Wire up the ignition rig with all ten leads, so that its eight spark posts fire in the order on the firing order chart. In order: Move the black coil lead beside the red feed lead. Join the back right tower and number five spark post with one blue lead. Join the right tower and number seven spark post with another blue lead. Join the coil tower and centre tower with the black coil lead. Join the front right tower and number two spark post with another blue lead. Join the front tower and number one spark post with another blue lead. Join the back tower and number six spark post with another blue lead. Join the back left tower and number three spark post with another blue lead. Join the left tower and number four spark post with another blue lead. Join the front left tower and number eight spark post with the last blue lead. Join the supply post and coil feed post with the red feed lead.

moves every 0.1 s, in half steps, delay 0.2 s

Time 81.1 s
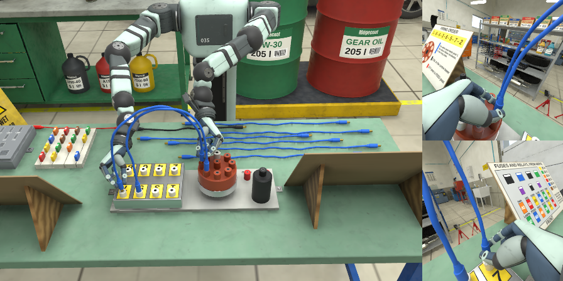C539 R426690439542553426414497449004t514527604i513549606m506538553r492536547e413645553 L489679454457552426413499549003t513471605i513448605m505462552r491463547e528632551

R504504502501500504500t500513496i502486495 Lt500484494i503515494
R501504502t500515495i502484494 Lt500482493i503517493
Rt500518494i503482493 Lt500480492i504520492
Rt501520492i504480491 L502504503t500478491i504522491
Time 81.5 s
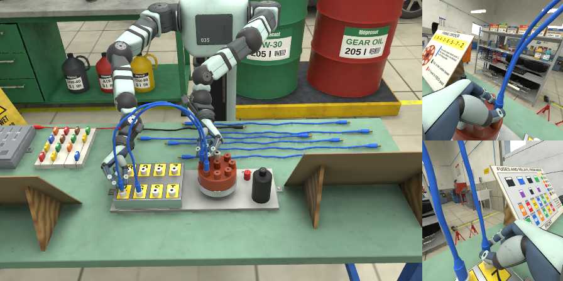C539 R427691439538555425414491450004t514527604i513549606m506538553r492536547e414646553 L489680454459549423413504549002t514470605i513449605m505462552r491463547e527634551

Ri504479491 Lt500477490
Rt501522491i505477489
Li504522490
R503508505t500522491 L501506504502500499500
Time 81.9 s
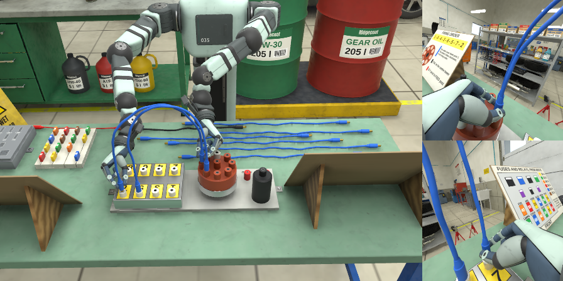C539 R427691439538555425414492450003t514528604i513549606m506538553r492536547e415646553 L489680454459549423413504549002t514470605i513449605m505462552r491463547e527634551

R503514505503500501500 L501514504
R504522507 L502520506503500501500
R504528507504498502500 L502526506504502499500
R506534506 L501532504
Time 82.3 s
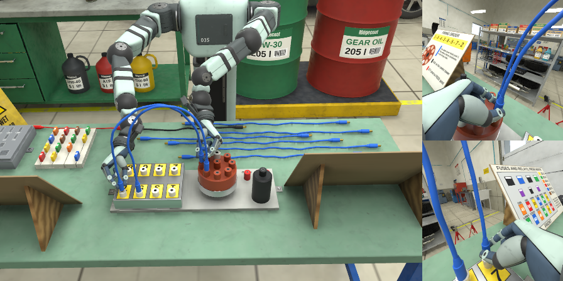C539 R427692439538555425414492450003t514528604i513549606m506538553r492536547e415646553 L488681455459549423413504549002t514470604i515449605m505462552r491463547e527635551

R507540507507498503500 L499536506506502498500
R507542507508498502500t500520492i505476489e506524501 L496538505t499478490
R506542506e504522502
hold
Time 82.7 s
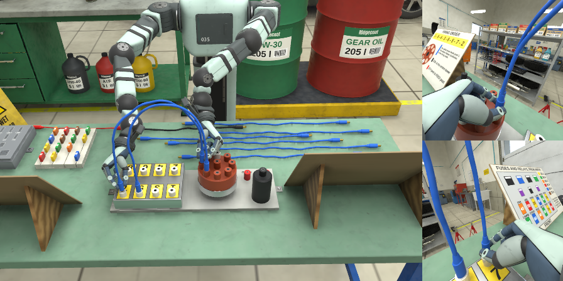C539 R427693440537554425414491450002t516530604i513551606m506538553r492536547e416647552 L489682455459549423413505549001t518469604i516448606m505462552r491463547e527636551

hold
hold
hold
hold
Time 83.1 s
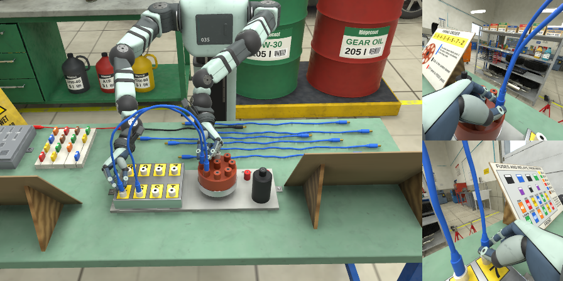C539 R427694440538555425414491450002t520530604i513551606m506538553r492536547e416649553 L489683455459549423413505549001t519468604i516447606m505462552r491463547e526637551

L498522504
Rt496522490i506471486 L498516504t497475488i502527487
R509536506t496523489i506471485 L501510504i502528486
R510538508 L501506504t498474487
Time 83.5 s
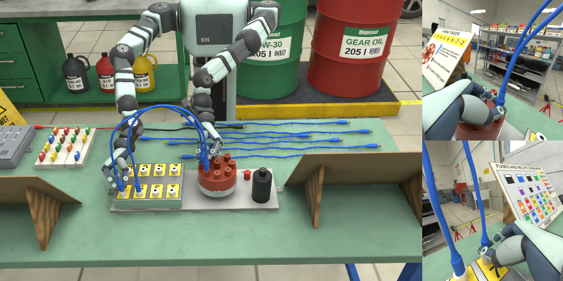C539 R427694440537555425414491450001t520530603i513550606m506538553r492536547e416649553 L489683455459549423413505549001t519468604i516447606m505462552r491463547e526637551

Ri506471485 L501504504
R510536508508498502500t495523489 L502500506
L502500506
L502502506503500501500
